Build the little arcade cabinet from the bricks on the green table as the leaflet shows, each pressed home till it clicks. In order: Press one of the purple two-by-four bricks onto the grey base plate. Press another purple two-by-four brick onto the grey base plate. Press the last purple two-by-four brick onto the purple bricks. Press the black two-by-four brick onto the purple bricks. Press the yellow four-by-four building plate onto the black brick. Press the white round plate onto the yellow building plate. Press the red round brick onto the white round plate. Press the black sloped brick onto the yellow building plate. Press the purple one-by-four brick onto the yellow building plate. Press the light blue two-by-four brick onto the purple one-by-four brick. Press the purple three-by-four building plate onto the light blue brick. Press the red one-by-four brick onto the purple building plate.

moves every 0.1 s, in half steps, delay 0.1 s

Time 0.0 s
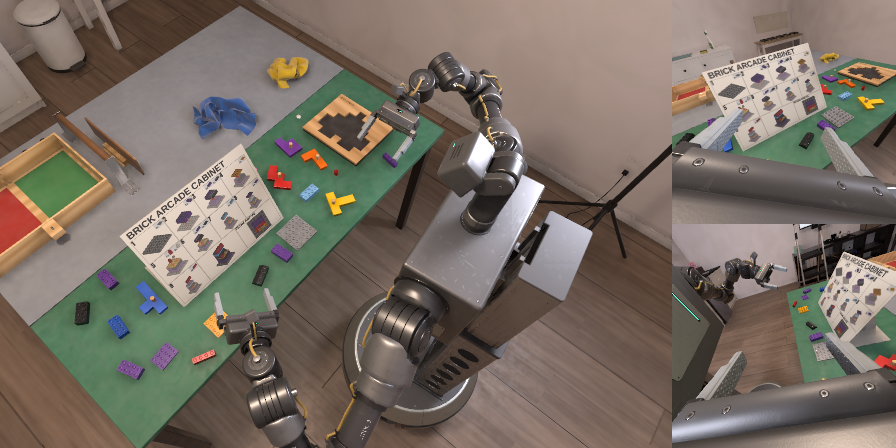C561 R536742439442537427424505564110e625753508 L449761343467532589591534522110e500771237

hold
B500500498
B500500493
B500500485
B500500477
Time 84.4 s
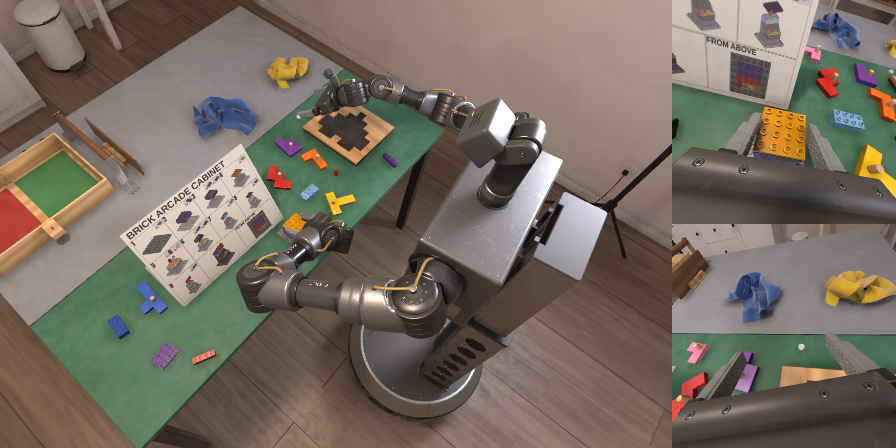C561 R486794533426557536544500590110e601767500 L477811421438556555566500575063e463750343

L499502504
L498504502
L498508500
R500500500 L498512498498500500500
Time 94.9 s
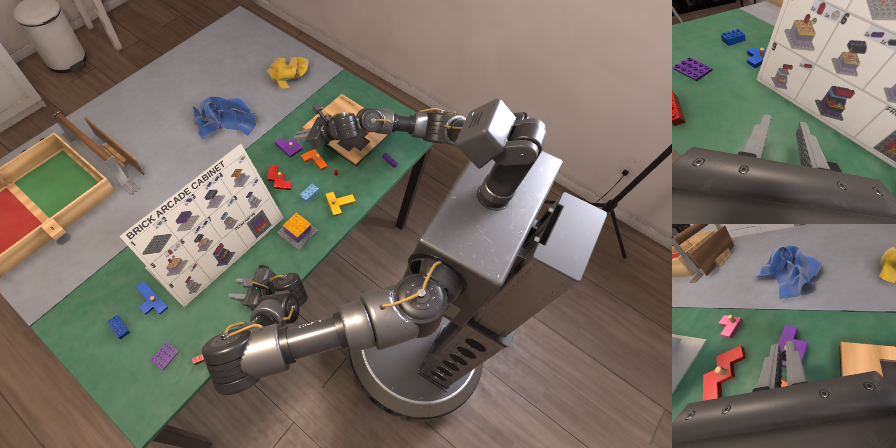C561 R477805501424557529536500593008e595777491 L436806363422557525530499595037e455725294

R504490387500494500500
R504492389500494500500
R504492387500492500500
R504492389500492500500
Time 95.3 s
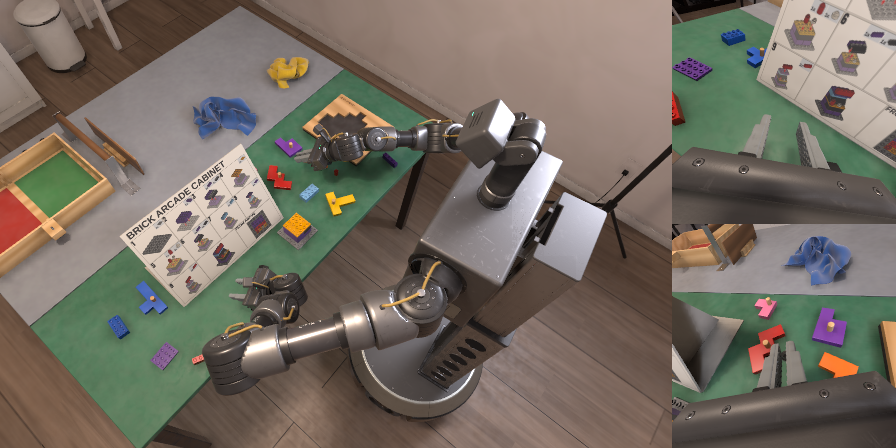C561 R478803477422557526531500595008e594783484 L436806363422557525530499595037e455726294

R504492387500492500500e479516470
R504492389500494500500e474510473
R504494389500494500500
R504496391500492500500
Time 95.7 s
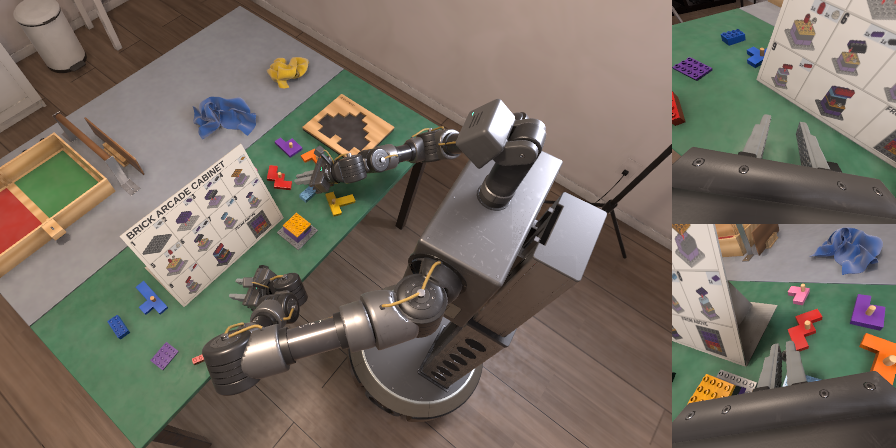C561 R479802456421557522526500596008e590786479 L436807363422557525530499595037e455726294

R504500399500492500500
R504506412498494500500
R504514426500496500500e449476492
R502518450500496500500e463484492
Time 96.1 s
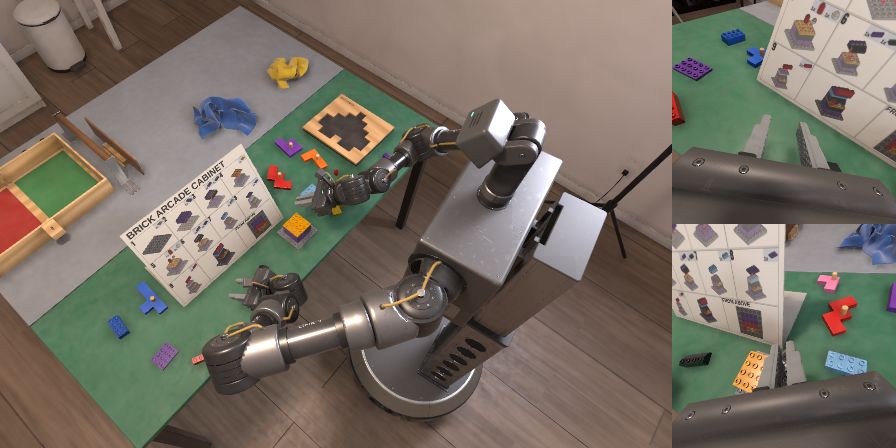C561 R479802432420557517521500598008e579781478 L436806363422557525530499595037e455726294

R501518472e479490494
R502514486e493498495
R503510494
hold
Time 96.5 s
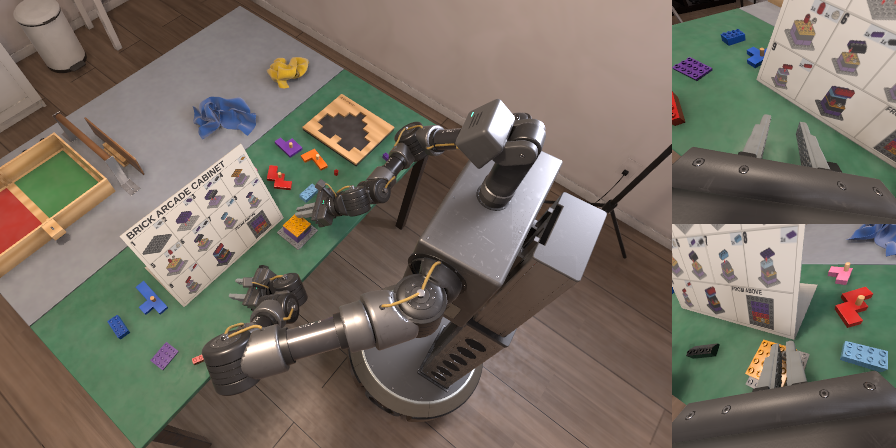C561 R480806426420557516520500598008e573778476 L436807363422557525530499595037e455726294

hold
hold
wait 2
R500504500
R500510498
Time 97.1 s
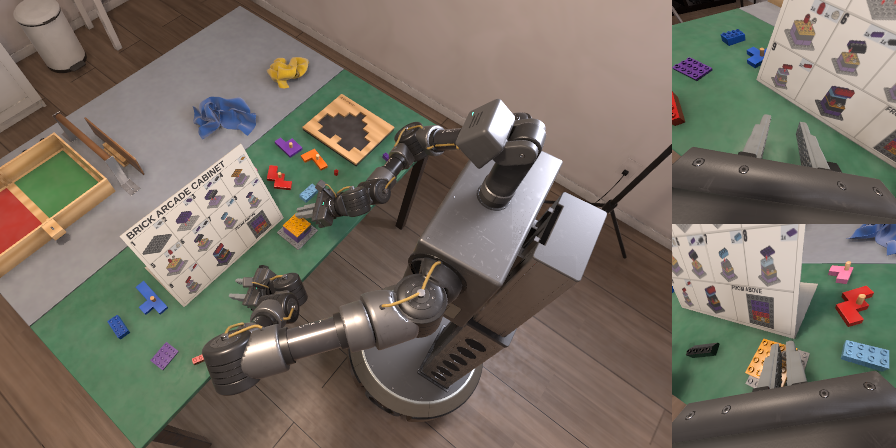C561 R480806426420557516520500598008e573778476 L436806363422557525530499595037e455726294

R500512498
R500508500
R498504500
hold
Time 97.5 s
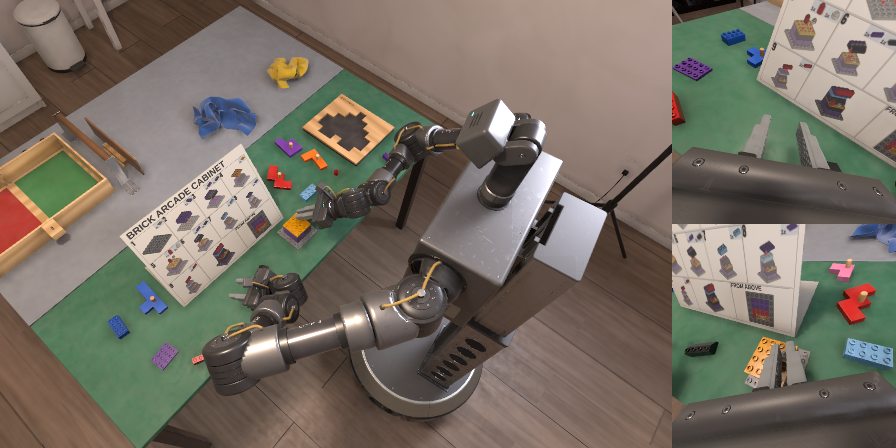C561 R480808426419557516520500598009e572778476 L436806363422557525530499595037e455726294

R500506498
R504506499
R504506501
R503506505
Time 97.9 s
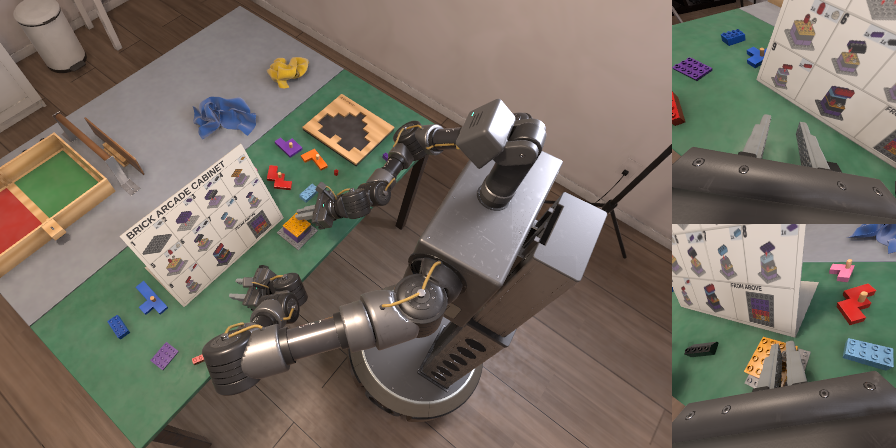C561 R480808426419557516520500598009e572777476 L436806363422557525530499595037e455726294

R499506504
R498508502
R500512500
R502512498500500498500
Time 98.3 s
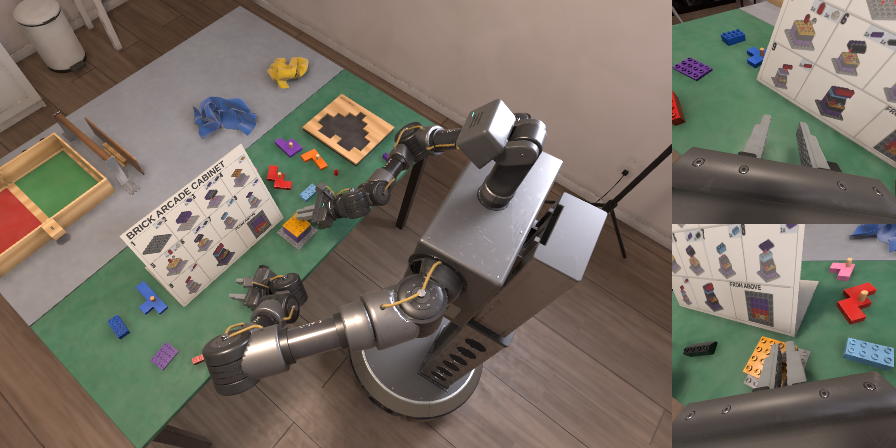C561 R479808426420557516520500598009e573778476 L436806363422557525530499595037e455726294

hold
hold
R500508500
hold
hold
